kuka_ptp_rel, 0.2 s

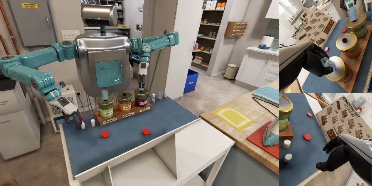R joints 78 71 -75 104 85 -53 -2, 501 -320 1024, 0 0 -100, 83 56 0, 46, tips 16 16 125, 21 77 126, 4 78 125. L joints 117 47 -107 135 65 -61 68, 401 106 1087, 0 -1 -100, -87 49 0, 25, tips 15 -26 124, 22 -66 125, 4 -67 125. Torso joints 354. Base. Camera 1086 -331 1480, -74 46 -49, 51 86 4

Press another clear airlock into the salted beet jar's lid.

R: PTP_REL {A1 0.00, A2 -0.21, A3 -0.01, A4 -0.34, A5 0.08, A6 -0.04, A7 -0.16}
R: GRIP(45.8)
L: PTP_REL {A1 -1.17, A2 -0.33, A3 -0.47, A4 -0.19, A5 -1.63, A6 0.26, A7 0.58}
L: GRIP(10.6)
